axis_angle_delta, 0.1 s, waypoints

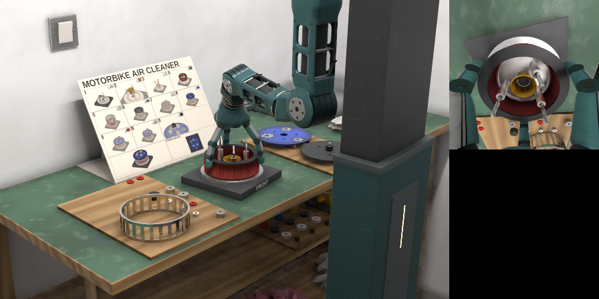R 379 -93 875, 0 0 -100, -81 59 0, 148, tips 0 -83 153, 70 40 153, -72 42 152. Base. Camera -730 1197 1541, 62 -70 -36, -75 -66 0

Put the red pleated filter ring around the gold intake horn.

position: 0.0 0.0 0.0; rotation: 0.00 -1.00 -0.08 0.3; gripper: 14.7; thumb: 0.0 0.0 0.0; index: 0.0 0.0 0.0; middle: -0.1 0.0 0.0
base: 0.0 0.0 0.0
